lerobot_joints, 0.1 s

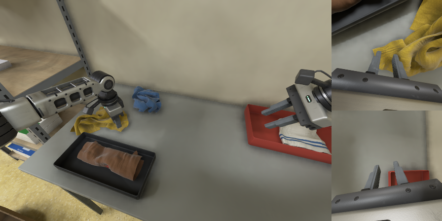R joints 100 81 -102 113 -74 60 -63, 429 -288 190, 29 44 -85, 96 -6 29, 33. L joints 66 36 -75 72 71 -84 -15, 530 241 31, 0 0 -100, 76 65 0, 28. Torso joints 417. Base. Head 3 43. Camera 123 4 495, 73 4 -68, 5 -100 0
{"right_j1.pos": 100.2, "right_j2.pos": 81.3, "right_j3.pos": -101.6, "right_j4.pos": 113.3, "right_j5.pos": -74.4, "right_j6.pos": 59.7, "right_j7.pos": -62.7, "right_grip.pos": 30, "left_j1.pos": 66.1, "left_j2.pos": 36.4, "left_j3.pos": -74.9, "left_j4.pos": 71.9, "left_j5.pos": 71.5, "left_j6.pos": -84.5, "left_j7.pos": -15.3, "left_grip.pos": 26, "t1.pos": 416.9, "forward.pos": 0.0, "left.pos": 0.0, "turn_left.pos": 0.0, "pan.pos": 3.0, "tilt.pos": 43.0}

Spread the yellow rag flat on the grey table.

{"right_j1.pos": 100.2, "right_j2.pos": 81.3, "right_j3.pos": -101.6, "right_j4.pos": 113.3, "right_j5.pos": -74.4, "right_j6.pos": 59.6, "right_j7.pos": -62.7, "right_grip.pos": 30, "left_j1.pos": 66.4, "left_j2.pos": 37.0, "left_j3.pos": -74.1, "left_j4.pos": 73.0, "left_j5.pos": 71.5, "left_j6.pos": -85.7, "left_j7.pos": -10.2, "left_grip.pos": 33, "t1.pos": 416.9, "forward.pos": 0.0, "left.pos": 0.0, "turn_left.pos": 0.0, "pan.pos": 2.9, "tilt.pos": 43.0}
